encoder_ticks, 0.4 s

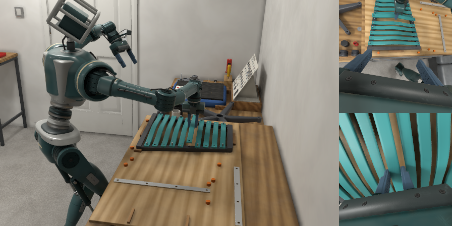R joints 75 55 -80 84 -99 87 -16, 514 -345 881, 0 0 -100, 70 -71 0, 25. L joints 109 30 -71 125 -82 72 -136, 323 -37 1160, 26 -54 -80, -86 -51 7, 110. Torso joints 380. Base. Camera -603 -1615 1641, 56 74 -38, 80 -60 3
2901,2668,1140,2999,926,3036,1865,25,3293,2384,1237,3470,1119,2871,506,110,380,0,0,2048

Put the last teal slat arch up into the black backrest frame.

2889,2660,1136,2987,923,3026,1861,1,3293,2384,1237,3470,1119,2871,506,110,380,0,0,2048
